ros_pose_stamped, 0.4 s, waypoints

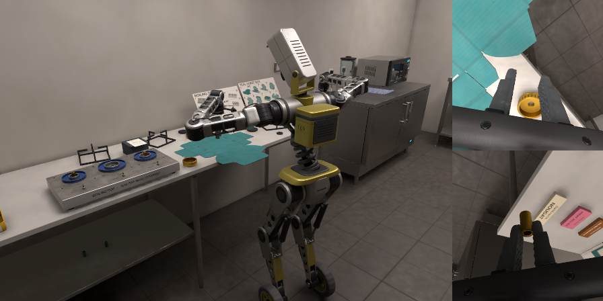R 494 -570 183, 34 -23 -91, 57 82 1, 14. L 330 301 163, 0 0 -100, -77 64 0, 30. Base. Camera -1069 985 702, 82 -43 -37, -47 -88 -3
right_pose: {position: {x: 0.4944, y: -0.5703, z: 0.1828}, orientation: {x: 0.290, y: 0.933, z: -0.060, w: 0.202}}
right_gripper: {position: 0.0141}
left_pose: {position: {x: 0.3302, y: 0.3009, z: 0.1627}, orientation: {x: -0.426, y: 0.905, z: -0.002, w: 0.001}}
left_gripper: {position: 0.0300}
base: {forward: 0.0000, left: 0.0000, turn_left: 0.000}

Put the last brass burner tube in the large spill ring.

right_pose: {position: {x: 0.4945, y: -0.5700, z: 0.1830}, orientation: {x: 0.290, y: 0.934, z: -0.060, w: 0.200}}
right_gripper: {position: 0.0000}
left_pose: {position: {x: 0.3302, y: 0.3011, z: 0.1626}, orientation: {x: -0.426, y: 0.905, z: -0.002, w: 0.001}}
base: {forward: 0.0000, left: 0.0000, turn_left: 0.079}
